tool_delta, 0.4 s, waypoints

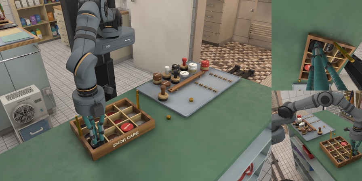R -169 551 572, 0 100 1, -100 0 -8, 15. Base. Camera 602, -3 53 85, 100 5 0

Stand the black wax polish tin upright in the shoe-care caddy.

R500500489500500500501 B500500500
